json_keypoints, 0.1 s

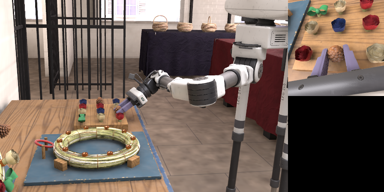R 727 -201 48, 82 -4 -57, -4 -100 0, 31. Base. Camera 1174 1117 482, -38 -89 -26, -92 39 2
{"arm": {"points": [628.1, -196.1, 116.1, 727.9, -174.9, 47.9, 725.7, -226.2, 48.1]}, "base": [0.0, 0.0, 0.000]}

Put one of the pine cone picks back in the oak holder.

{"arm": {"points": [628.0, -196.2, 120.6, 727.8, -177.8, 52.4, 725.6, -224.4, 52.6]}, "base": [0.1, -0.1, 0.000]}
